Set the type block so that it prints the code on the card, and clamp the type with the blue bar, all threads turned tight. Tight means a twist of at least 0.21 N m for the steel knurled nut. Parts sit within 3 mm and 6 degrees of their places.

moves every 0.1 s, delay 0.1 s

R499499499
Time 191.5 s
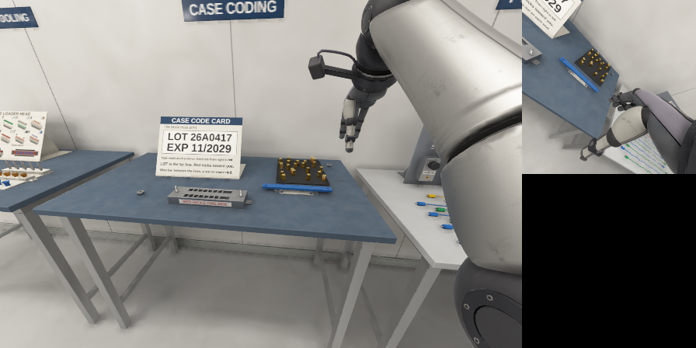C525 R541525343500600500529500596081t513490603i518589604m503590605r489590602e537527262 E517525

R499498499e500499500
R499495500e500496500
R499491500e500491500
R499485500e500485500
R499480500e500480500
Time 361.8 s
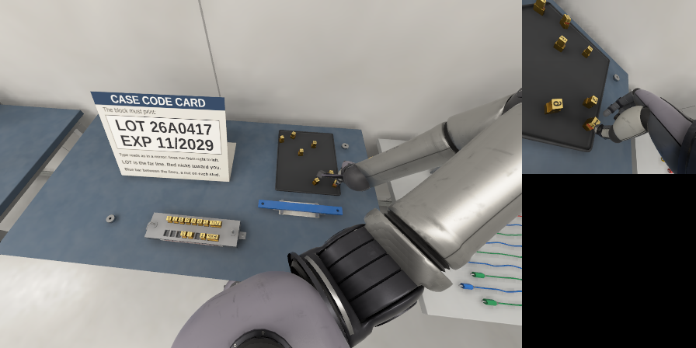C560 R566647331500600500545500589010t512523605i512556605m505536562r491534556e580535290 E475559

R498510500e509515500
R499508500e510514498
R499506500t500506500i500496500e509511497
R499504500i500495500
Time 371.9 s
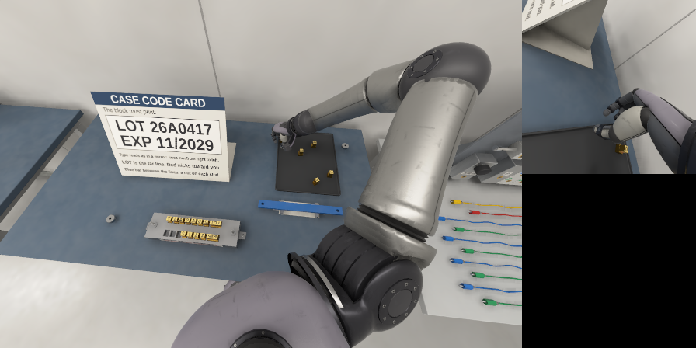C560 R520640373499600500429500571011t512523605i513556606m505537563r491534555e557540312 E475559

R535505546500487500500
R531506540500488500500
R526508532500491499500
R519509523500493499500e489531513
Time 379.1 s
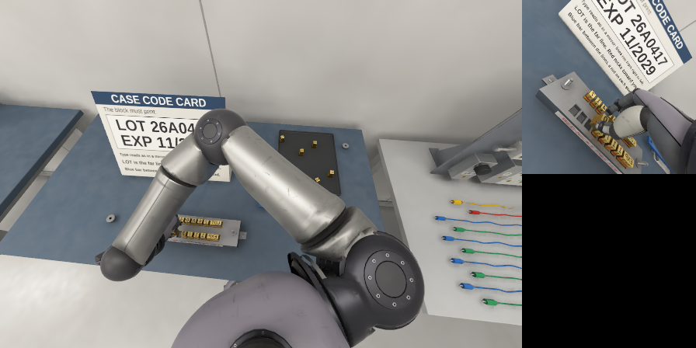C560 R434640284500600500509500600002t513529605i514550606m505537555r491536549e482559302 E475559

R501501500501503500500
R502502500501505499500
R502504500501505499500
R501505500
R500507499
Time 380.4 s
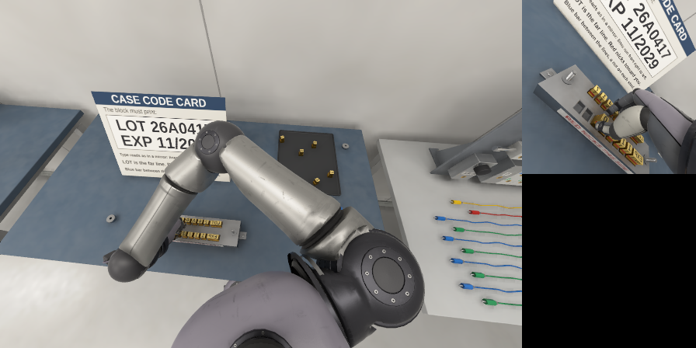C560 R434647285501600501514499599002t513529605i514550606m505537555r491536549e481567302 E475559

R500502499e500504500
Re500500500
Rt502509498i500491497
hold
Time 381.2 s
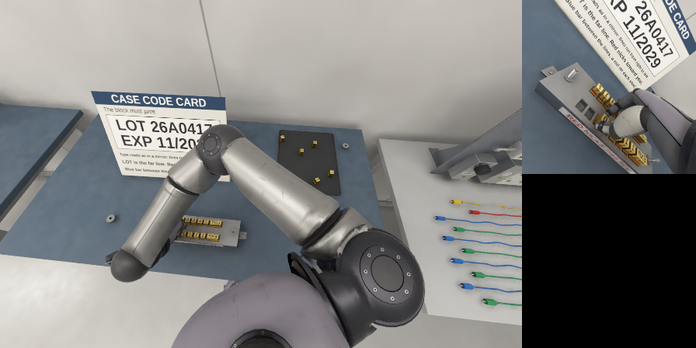C560 R434647285501600501514499599005t513527605i514551606m505537555r491536549e481567302 E475559

Rt500497500i500503500
Rt500496500i500504500
Rt499496500i499505500m500500502r500499503
Rm500500503r500499504
Rt500499499m500500504r500499505
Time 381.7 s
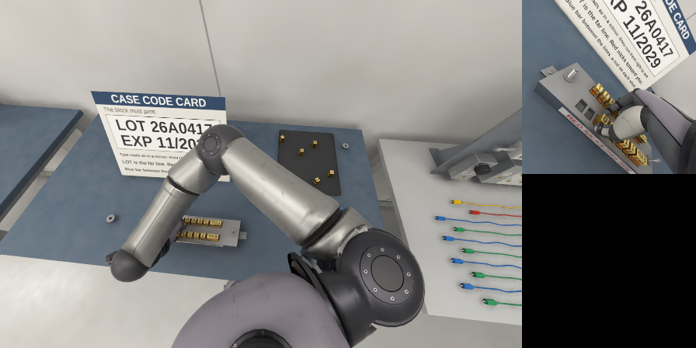C560 R434647285501600501514499599011t513523605i513556606m506537557r491535551e481567302 E475559

Ri500500499m500501503r500499504
Rm500501503
R500499499i500499500m500500502
R500497499r500500501
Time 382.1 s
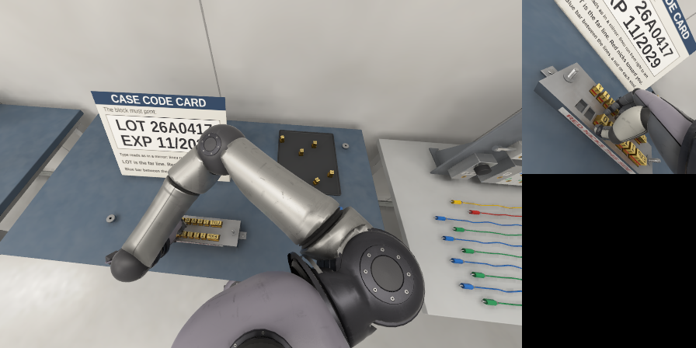C560 R434647285501600501514499599011t513523604i513556605m506538560r491534555e481567302 E475559

R501489500m500500501
R503482502m500500501
R514482513500498500500e517486515
R526485525500494501500e530482524
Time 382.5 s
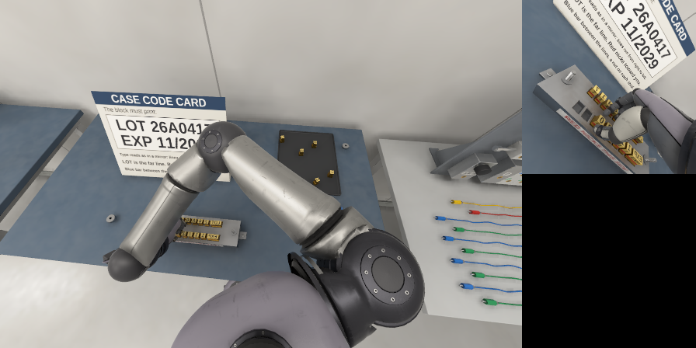C560 R435643285501600501514499599011t513523604i513556606m506537561r491534555e483564304 E475559

R539489536500487502500m500499501e547477533
R548490540500480503500e558473533
R554492540500474503500e572470532
R557493538499469503500e584470526
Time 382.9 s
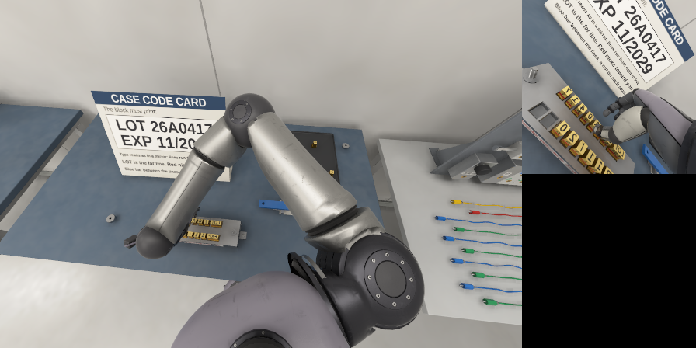C560 R448640298498600501496499600011t513523604i513555606m506536562r491534555e503555315 E475559

R559494536499464504500e598473518
R560495533498461504500e610478506
R561496531497458504500e618483490
R561497529496457503500e618491474
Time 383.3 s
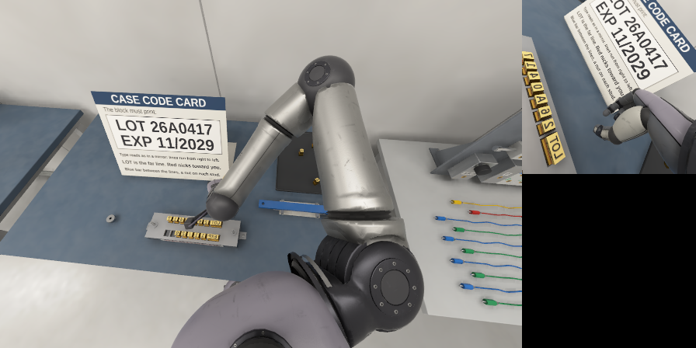C560 R469638311493600498454499589011t513523604i513555606m506536562r491534555e540546319 E475559

R561498526495455503500e602493462
R559500523495455504500e564482462
R558501522495455505500e514463472
R559500524495456504500e472455488
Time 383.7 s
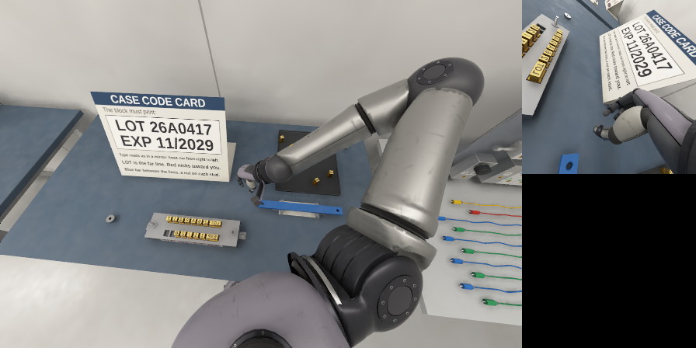C560 R493639321494599486411501545011t513523604i513555606m506536562r491534555e565540307 E475559

R561499527496458503500e450463502
R564500524495458500500e445481513
R566502520495460498500e449499519
R566504516495462498500e455512521
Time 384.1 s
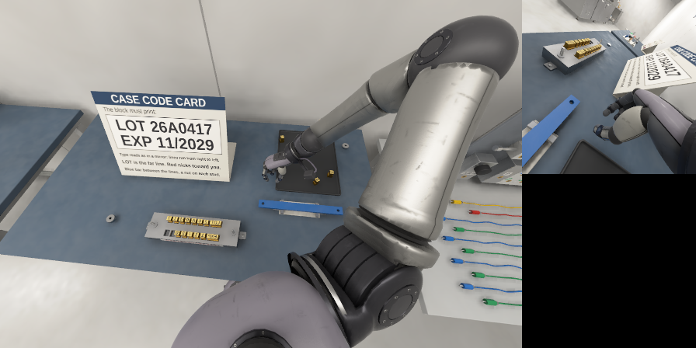C560 R513639328498598480400499502011t513523604i513555606m506536562r491534555e550531309 E475559

R564506513496467498500e463521521
R560507510496472497500e470526520
R554507507497479497500e477526517
R547507503498486498500e484524514
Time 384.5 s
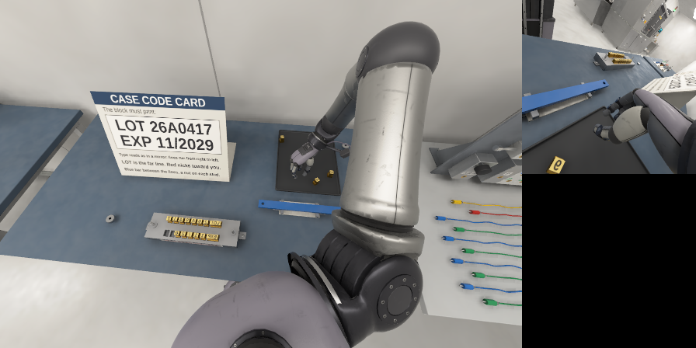C560 R539641333509597477408500461011t513523604i513555606m506536562r491534555e539539316 E475559

R535509501499492499500e489522511
R523511500e491520509
R511511499e494515506
R504508499
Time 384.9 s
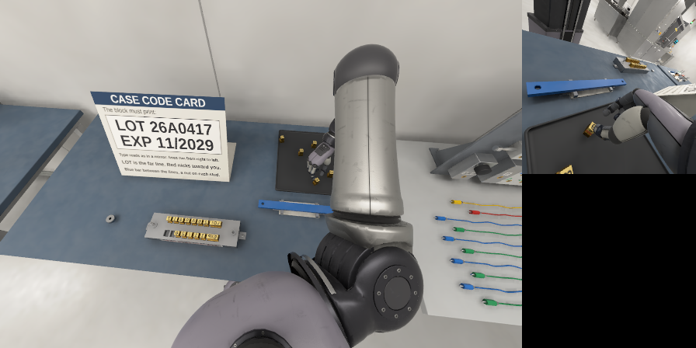C560 R548644333511596476411499455011t513523604i513555606m506536562r491534555e536546319 E475559

R500505499
hold
R499500499
hold
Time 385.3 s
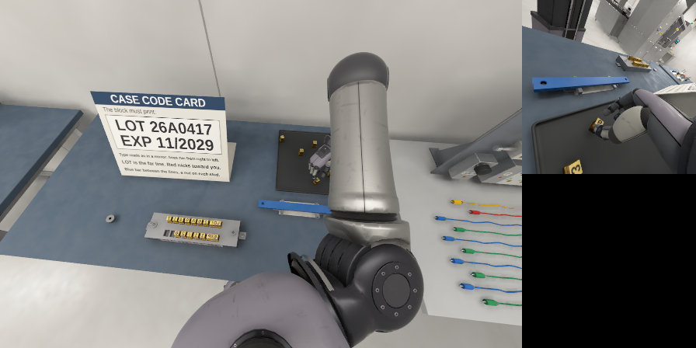C560 R549646333512596476411500455011t513523604i513555606m506536562r491534555e536547320 E475559

hold
hold
hold
R498499499
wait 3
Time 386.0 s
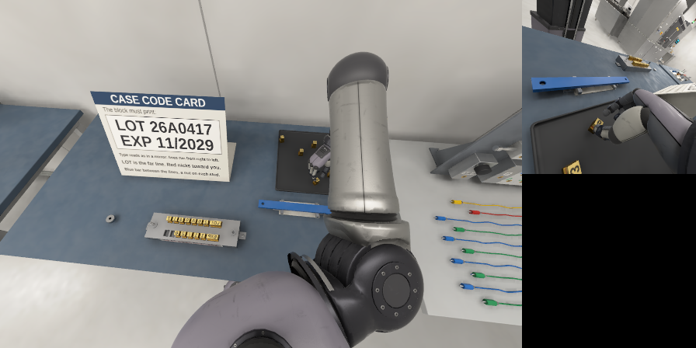C560 R549646333512596476411500455011t513523604i513555606m506536562r491534555e536547320 E475559

hold
R499503498501500500500
R498508498
R498510498
R499510499
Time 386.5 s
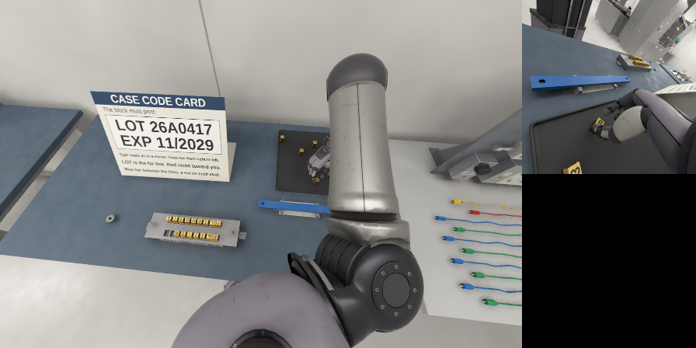C560 R548648333512597477411500455011t513523604i513555606m506536562r491534555e536549320 E475559

R499508499
R499507499
Re512500499
Re522495496
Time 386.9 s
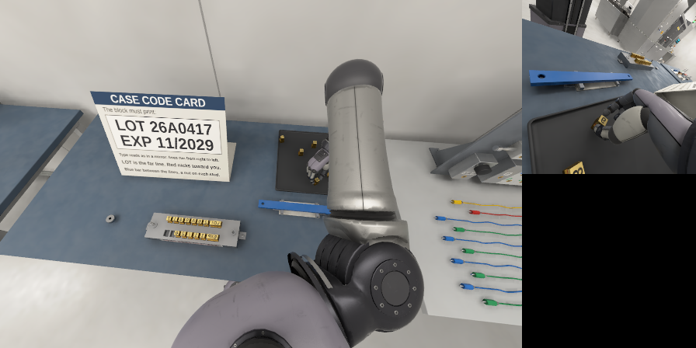C560 R548651333512597477411500455011t513523604i513555606m506536562r491534555e537550321 E475559

R500499499e529493494
Rt500504501i500494500e527495494
R500500499500499500500e521498495
Rt499504500i500493499e513500497
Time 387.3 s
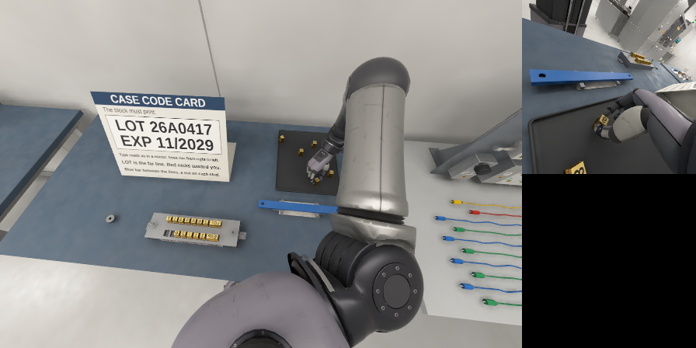C560 R548651333512597477411500454006t513525605i513551606m506536562r491534555e546548319 E475559

R499501500t500506500i501493500
Rt500506500i501496500
Rt500505498i501496498
R499497499t500507497i501493496m500500498r500500498
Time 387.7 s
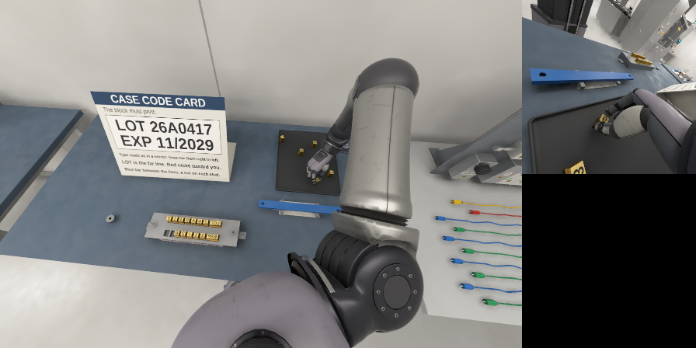C560 R548651333512597477411500454003t513527605i514549606m506536562r491534555e547549318 E475559

R499490499i501493497m500500497
R497481498t500509498i501491498r500500497
R490474495501501500500t501509498m500500497
R479472491500502500500
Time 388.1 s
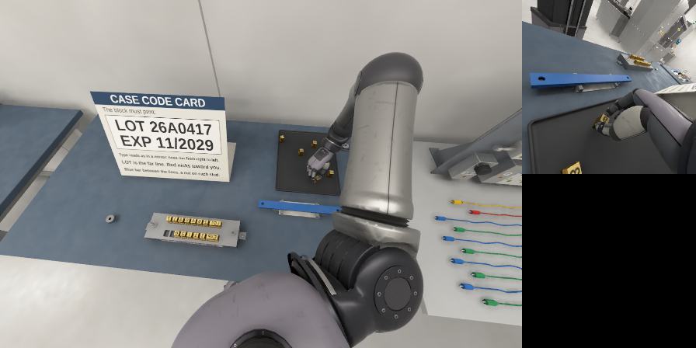C560 R546645332512597477411500455002t512528605i513549606m506536559r491534552e546544317 E475559

R463476486500504500500m500500497r500500498e487471489
R451481481500506500500e484473489
R443486478500508500500e483475489
R440489476500510500500m500501498r500501498e482478489
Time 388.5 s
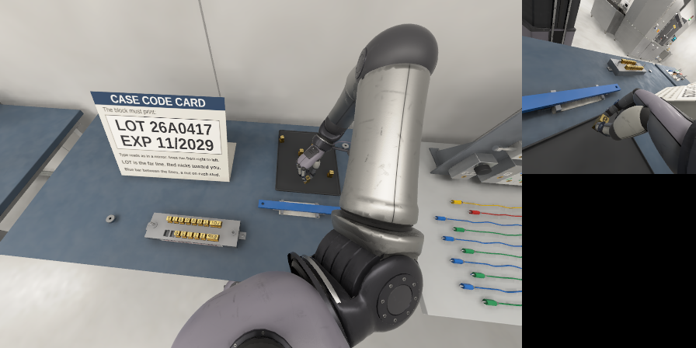C560 R529639326510597477408501462002t512528605i513549606m506536556r491534551e541534313 E475559

R439491476500513500500e484481489
R440493476500516500500e487484489
R440494476500518501500e491486490
R439494476500520501500e495489492
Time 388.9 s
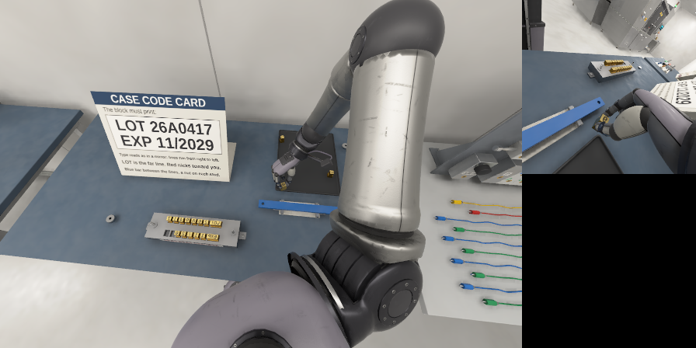C560 R510637319506597475403501477003t512528605i513549606m506537555r491535549e535527309 E475559

R439495476500522501500e501492494
R440495477500525500500e509497497
R445496478500525501500
R448497479500525501500
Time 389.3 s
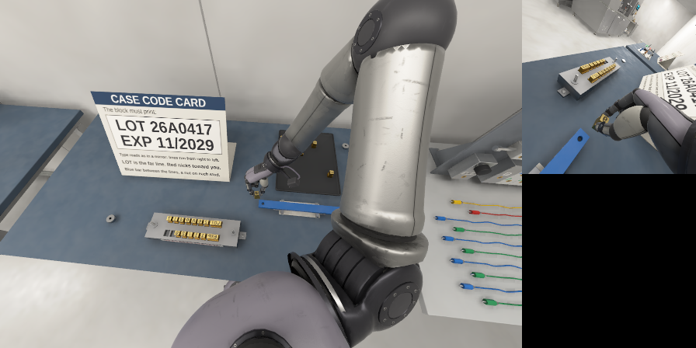C560 R489636311499597475400500506003t512528605i513549606m506537555r491535549e537526308 E475559

R455498479499521501500e571557519
R467498483499517500500e579579518
R476496490500516500500
R479496496501516500500
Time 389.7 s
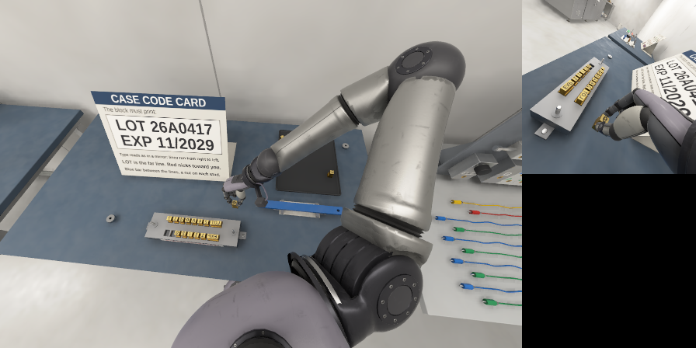C560 R475635304494596474404501528003t512528605i513549606m506537555r491535549e559548314 E475559

R476497495501517500500
R466499489501521500500
R454500483501530500500
R445499480501537501500
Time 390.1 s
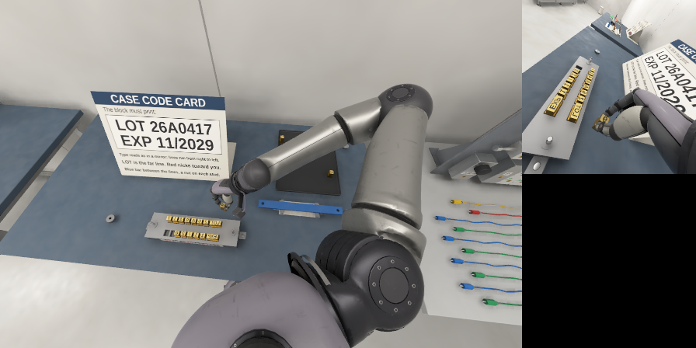C560 R464635301489597478414502551003t512528605i513549606m506537555r491535549e555562319 E475559

R440498477501542502500
R440498476501543502500
R442499475501544502500t502508498
R447501476500542501500
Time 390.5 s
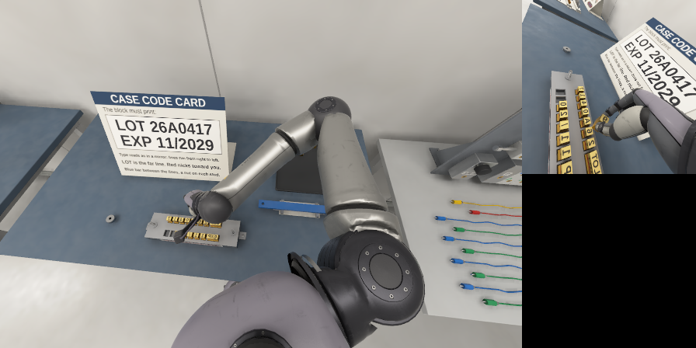C560 R441635293477597488457501590003t513527605i513549606m506537555r491535549e523572323 E475559

R453502478500540500500
R461503481501535500500
R468503484501529500500
R475503487501522500500e458506474
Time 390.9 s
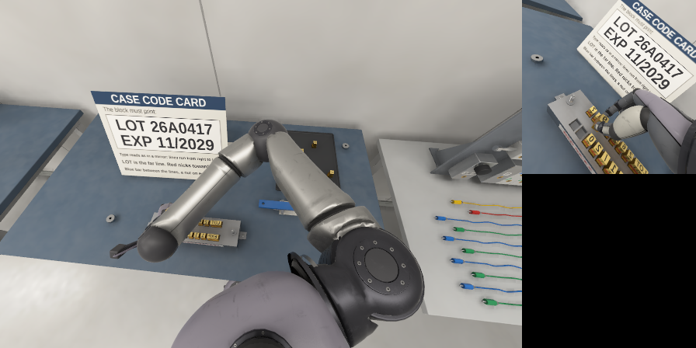C560 R429636288475597498494500600003t513527605i513548606m506537555r491535549e497579314 E475559

R482504491500517500500e469501479
R489506495500511500500
R495507498
R498506499
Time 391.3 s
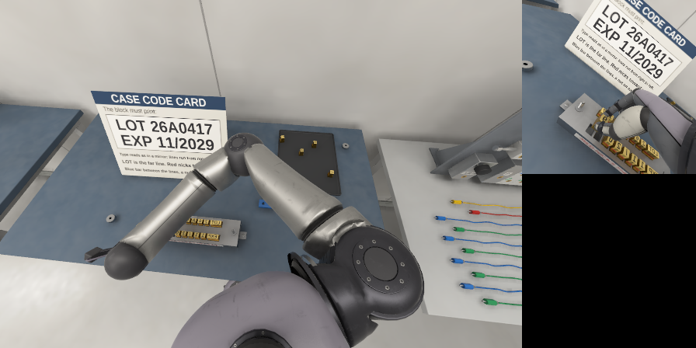C560 R424638286475597502510500600003t513527605i513548606m506537555r491535549e489580308 E475559

R500505499
R500504499
hold
hold
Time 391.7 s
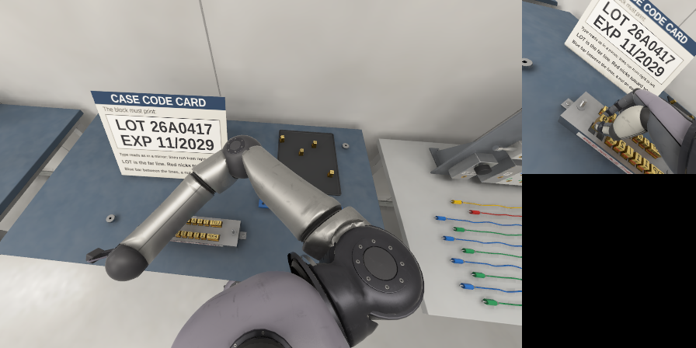C560 R423639285475597502510500600003t513527605i513548606m506537555r491535549e488581308 E475559

hold
hold
hold
R501499500
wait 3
R502501500503500500500
R503502500505500500500
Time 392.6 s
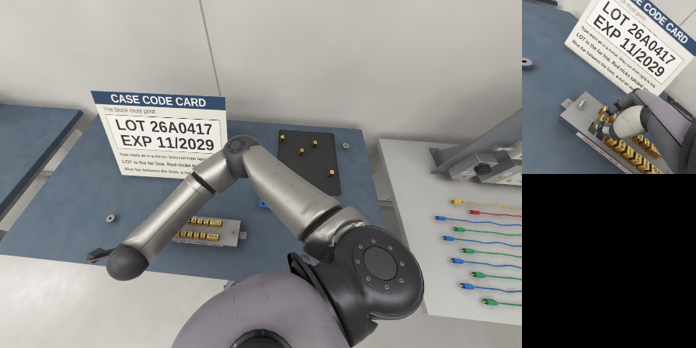C560 R424639286475597503510500600003t513527605i513548606m506537555r491535549e488581308 E475559

R502503500
R501505500502500499500
R500507500
R500508499
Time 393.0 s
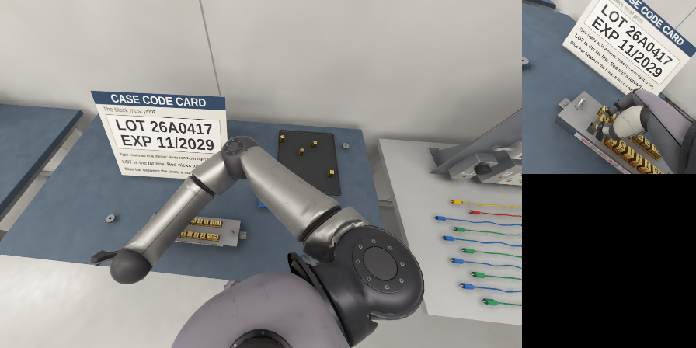C560 R424641286475597506510496599003t513527605i513548606m506537555r491535549e488581307 E475559

R500507499
R500507499
R500507500
R500508500
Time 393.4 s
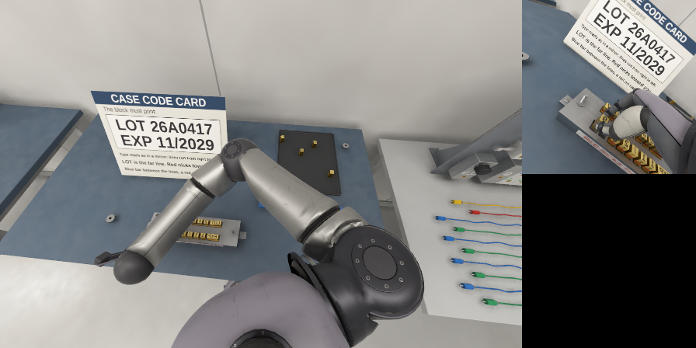C560 R424644286475597506510496599003t513527605i513548606m506537555r491535549e487582307 E475559

R500508500i502490497
R501509499
hold
hold
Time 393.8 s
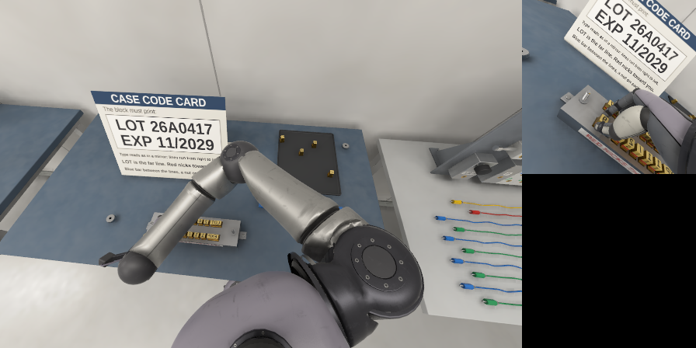C560 R424647286475597506510496599003t514527605i514548606m506537555r491535549e487583306 E475559

hold
R500500500t500506499i501493498
Rt500502499i500498499
R500499500t500499500i500501500
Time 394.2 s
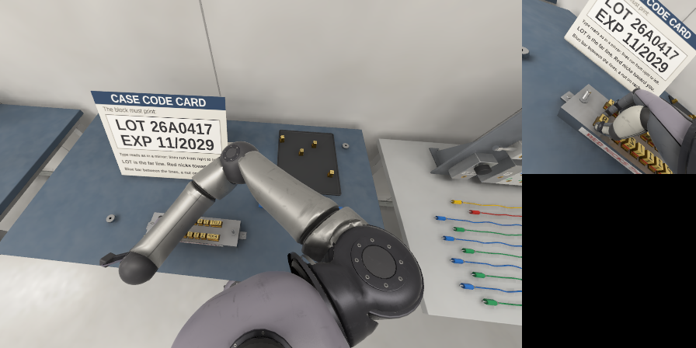C560 R424647286475597506510496599004t514527605i514548606m506537555r491535549e487583306 E475559

Rt500498500i500502500
Rt500497500i500503500
Rt500496500i499504500
Rt500495499i499507499m500499503r500499503
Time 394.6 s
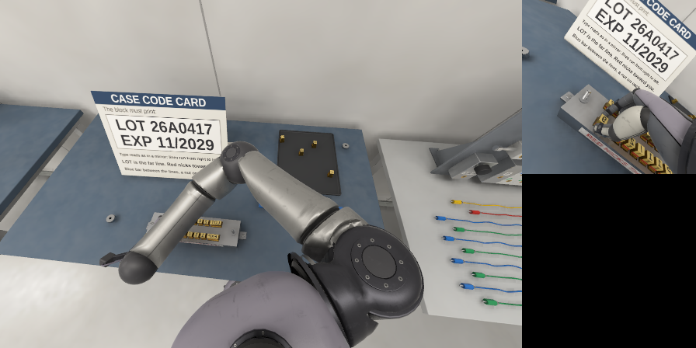C560 R424647286475597506510496599009t514523605i513552606m506537555r491535549e487583306 E475559

Rt499499499i499505499r500499504
Rr500499505
Rm500500502
Rr500500502
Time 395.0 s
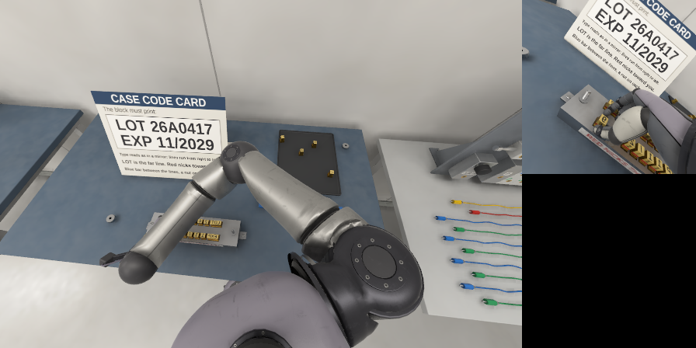C560 R424647286475597506510496599012t513522604i513556605m506536559r491534554e487583306 E475559

Ri500499500m500500502r500500501
R500497499i500499500r500500501
R500490499m500500502
R503483500e504496504
R518483501500501500500m499500502
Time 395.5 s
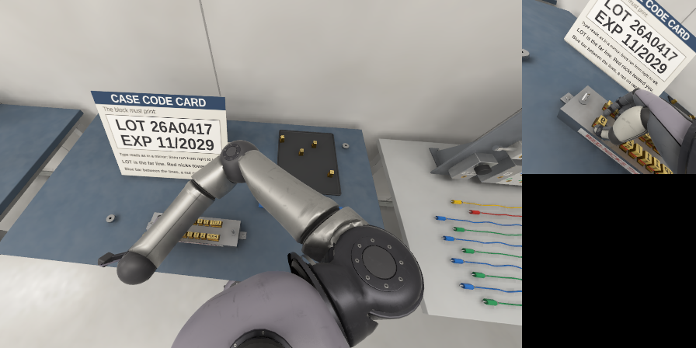C560 R425644286475597506510496599011t513522604i513556605m506536561r491534555e487582307 E475559

R535486504500503500500
R550490508500505499500
R558492512500508498500
R562493516500511498500e536487522
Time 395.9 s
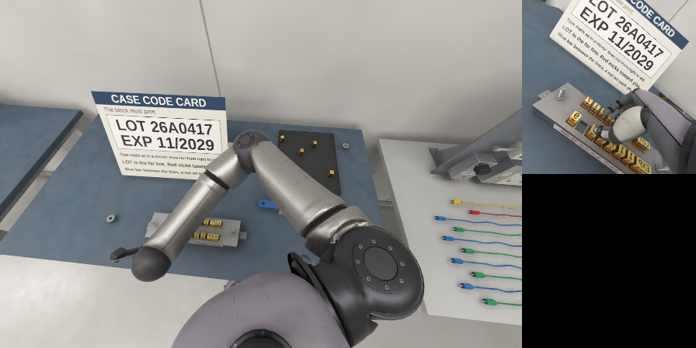C560 R440640288476597507515496599011t513522604i513556605m505536562r491534555e497580314 E475559

R563493520499514497500e540486521
R561494525499516497500
R560495529498518496500
R558496532498520496500
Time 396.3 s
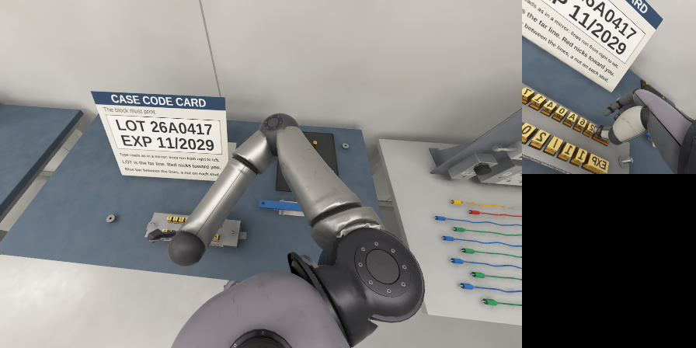C560 R464638298481598510535497594011t513522604i513556605m505536562r491534555e512576321 E475559

R556496535498522496500e556496510
R554497538498523496500
R552498540497524495500
R549499543497524496500
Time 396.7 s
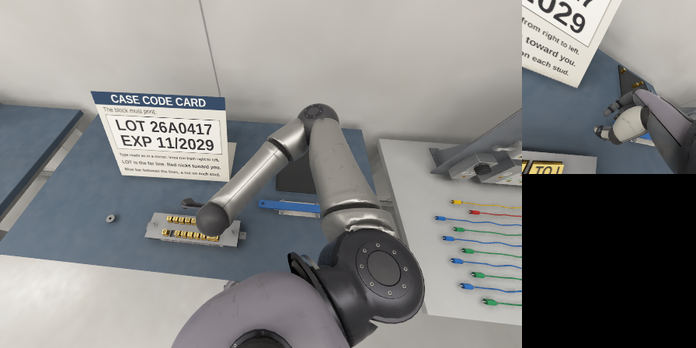C560 R483637312489599511560498580011t513522604i513556605m505536562r491534555e533573324 E475559

R547499545497525496500e553495494
R544500548496524497500
R542501550496524497500
R540502553496523497500
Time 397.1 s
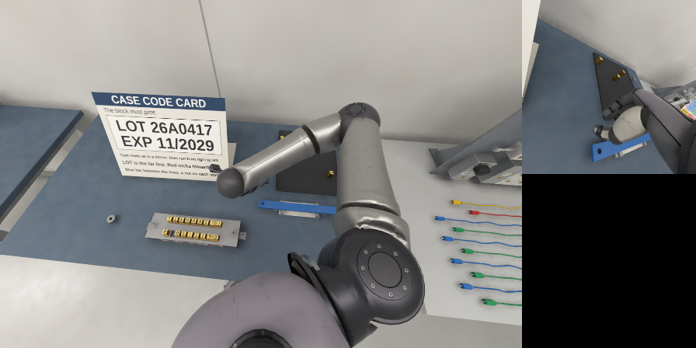C560 R498638327495600508579499562011t513522604i513556605m505536562r491534555e550572321 E475559

R537502555497523498500e525498492
R534502556497522498500e517500495
R531502558497520499500e508501498
R528503560497518499500e499501501
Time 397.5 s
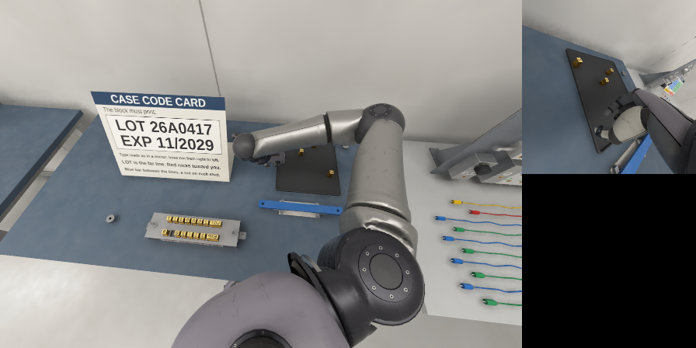C560 R512639350499600504593499535011t513522604i513556605m505536562r491534555e557570319 E475559

R525505561497517499500
R520506561498514499500
R515506560499511500500
R510505555500507500500e470509508
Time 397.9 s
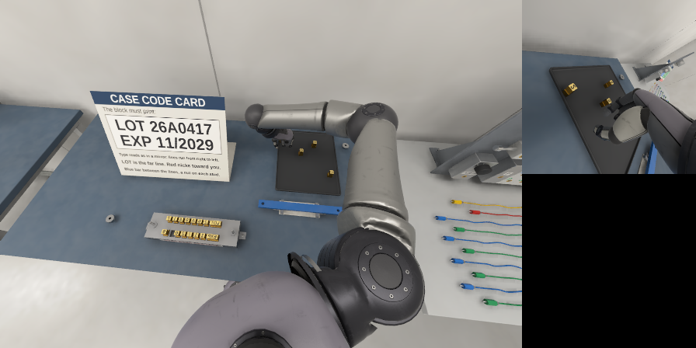C560 R519641372500600500598500519011t513522604i513556605m505536562r491534555e551571321 E475559

R506505547500504500500e469512507
R503507534
R501510521
R499510510501500499500
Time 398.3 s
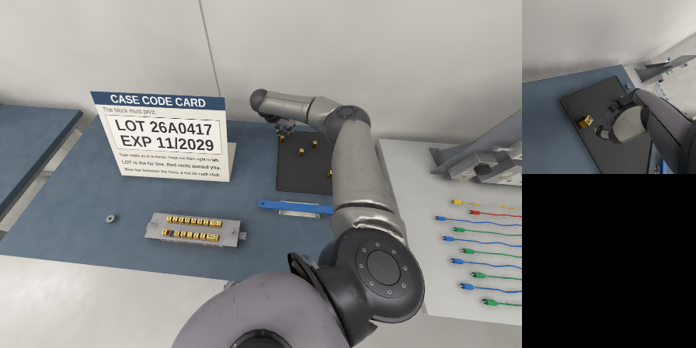C560 R521643383500600500599500516011t513522604i513556605m505536562r491534555e542575323 E475559

R499508503
R498504500
hold
R499500499
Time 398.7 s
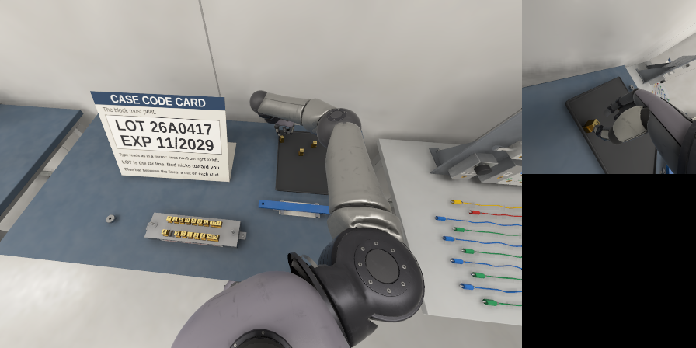C560 R521646384501600500599499516011t513522604i513556605m505536562r491534555e540577323 E475559

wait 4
R499499498
R499498498
R499498498
hold
hold
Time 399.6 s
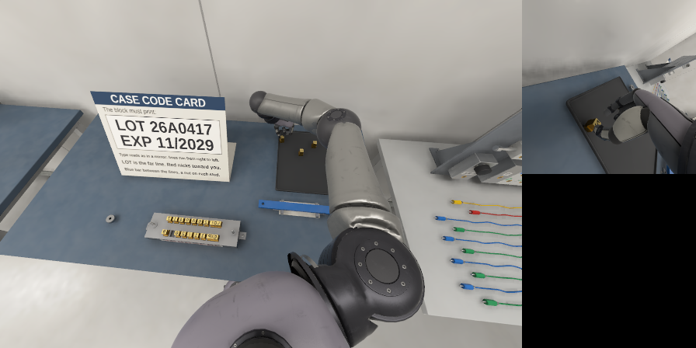C560 R520646384501600500599499516011t513522604i513556605m505536562r491534555e540576323 E475559

R499503498500500501500
R498508497
R499510497
R499510498
R499508499
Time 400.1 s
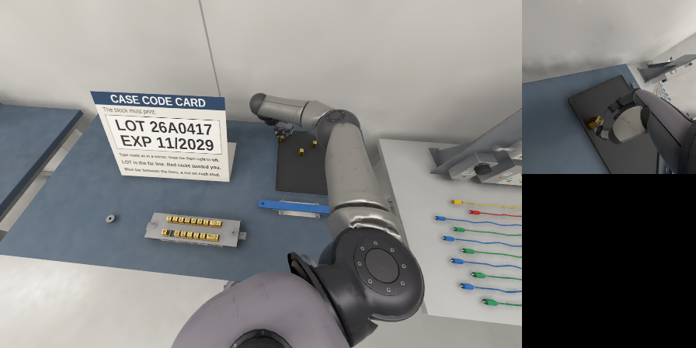C560 R520649384500600500599500516011t513522604i513556605m505536562r491534555e539578323 E475559

R499506499t500503500i500496500
R500504499t500504500
R500502498i500495500
Rt500503500i500495500
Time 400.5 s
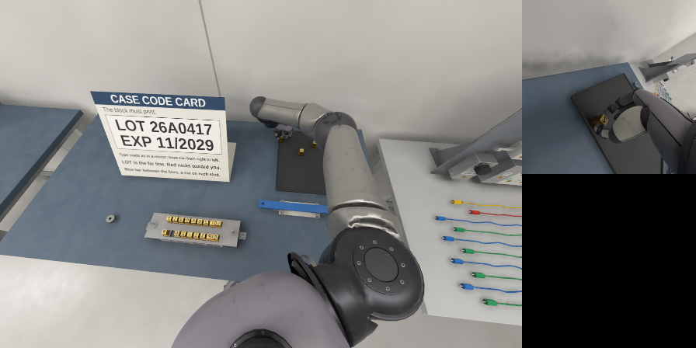C560 R520651384500600500599500516006t513526604i513552605m505536562r491534555e538579323 E475559

R499500499t500503500i501495500
R499499499i501495500
R499497499t500501500i500497499
R500491499t501505498i501493497m500500499r500500498
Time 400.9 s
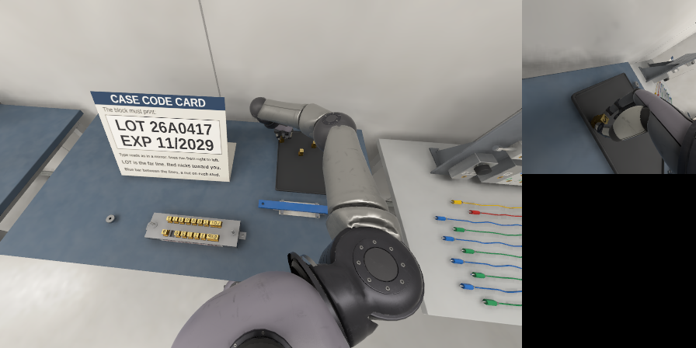C560 R520651384500600500599500516004t513527604i514549606m505536562r491534555e538579323 E475559

R499483497m501500497
R496478489500498500500t501508498i501493498r500500497
R491477478500495500500m500500497e521486498
R485480464500487500500m500500497r500500498e529487496
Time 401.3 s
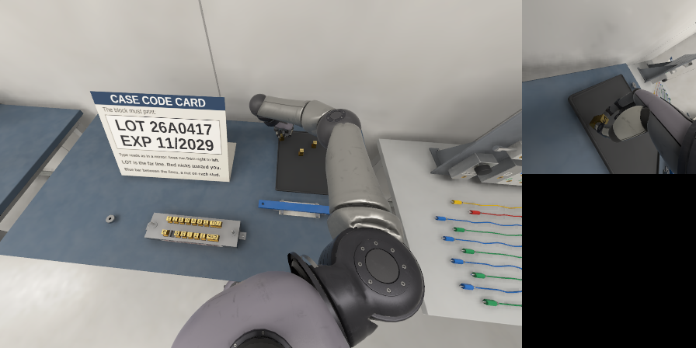C560 R519645380500600500598500519003t513527604i513549605m506536559r491534553e543575322 E475559

R479483454500478500500r500500498e532487494
R475487450500468500500e532487492
R474489451499462500500t500506499m500500498r500501498e528489491
R474490455499458500500
